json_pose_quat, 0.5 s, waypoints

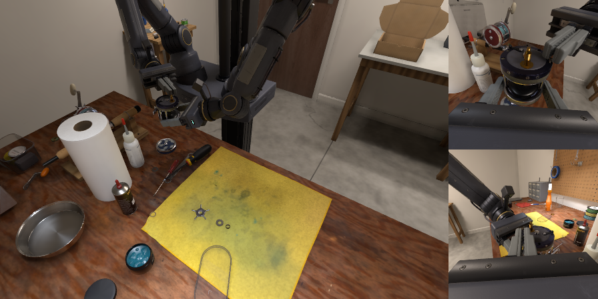R 426 110 197, 36 93 -10, 93 -36 4, 3. L 459 124 126, 30 -89 -34, -95 -32 0, 69. Base. Camera 898 632 594, -60 -41 -69, -56 83 0
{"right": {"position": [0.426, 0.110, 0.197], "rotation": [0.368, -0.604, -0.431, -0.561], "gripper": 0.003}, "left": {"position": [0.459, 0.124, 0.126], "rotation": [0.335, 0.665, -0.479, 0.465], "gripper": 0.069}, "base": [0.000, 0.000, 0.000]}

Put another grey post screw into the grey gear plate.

{"right": {"gripper": 0.012}, "left": {"position": [0.459, 0.124, 0.127], "rotation": [0.336, 0.664, -0.478, 0.466], "gripper": 0.059}}
